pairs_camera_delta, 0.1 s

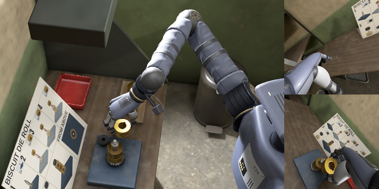R -67 108 1580, -3 62 78, -94 24 -23, 48, tips 15 14 124, 24 77 125, 7 77 125, -10 41 57, -21 41 51. L 36 466 1224, -3 62 79, 97 -17 17, 96, tips 15 12 123, 21 -106 124, 4 -106 125, -13 -107 122, -28 -104 102. Base. Camera 1520, 3 -62 -79

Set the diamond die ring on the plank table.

R: position x=+18 y=-11 z=+13 rotation rx=-0.3 ry=+10.6 rz=+12.7 grip=-14 thumb thumb_x=+3 thumb_y=+34 thumb_z=-9 index index_x=-2 index_y=-19 index_z=-4 middle middle_x=+0 middle_y=-18 middle_z=-5 ring ring_x=+0 ring_y=+2 ring_z=-1 little little_x=+0 little_y=+0 little_z=+0 | L: position x=+0 y=+1 z=+0 | base forward=+0 left=+0 turn_left=+0.0
